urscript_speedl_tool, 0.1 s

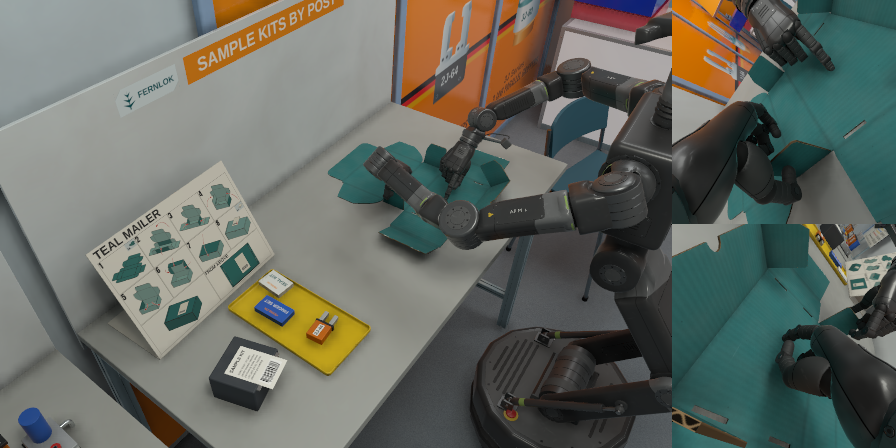R 346 1115 1432, -14 99 5, -62 -4 -79, 0, tips 33 78 94, 29 110 121, 5 40 64, -10 38 59, -22 37 55. L 160 1074 1358, -10 97 21, -63 10 -77, 25, tips 16 -19 106, 17 -75 107, 6 -44 74, -10 -40 66, -21 -39 60. Base. Camera 1125, -1 66 75, 100 2 0

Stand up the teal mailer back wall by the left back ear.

speedl(in_tool([-0.001, -0.004, 0.001, 0.00, 0.00, 0.00]), a=5) # right
rq_move(255) # right
set_thumb([0.000, 0.000, 0.000]) # right
set_index([0.000, 0.000, 0.000]) # right
set_middle([0.000, 0.000, 0.000]) # right
set_ring([0.000, 0.000, 0.000]) # right
set_little([0.000, 0.000, 0.000]) # right
speedl(in_tool([-0.044, 0.060, 0.045, -0.08, 0.02, -0.13]), a=5) # left
rq_move(203) # left
set_thumb([0.000, 0.000, 0.000]) # left
set_index([-0.005, 0.017, -0.010]) # left
set_middle([0.000, 0.000, 0.000]) # left
set_ring([0.000, 0.000, 0.000]) # left
set_little([0.000, 0.000, 0.000]) # left
set_base([0.000, 0.000, 0.00])
